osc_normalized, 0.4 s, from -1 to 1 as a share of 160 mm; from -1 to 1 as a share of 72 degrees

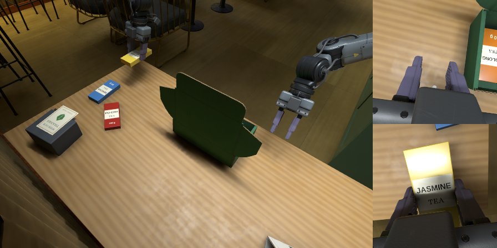R 191 -429 126, 24 -1 -97, -2 -100 1, 57. L 225 220 124, 60 6 -80, -3 -100 -9, 38. Base. Camera 775 205 678, -55 -34 -77, -57 82 5

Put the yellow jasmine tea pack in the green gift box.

[0.000, 0.002, 0.003, 0.000, 0.000, 0.000, -0.14, 0.000, 0.000, 0.000, 0.000, 0.000, 0.000, 0.19, 0.000, 0.000, 0.000]
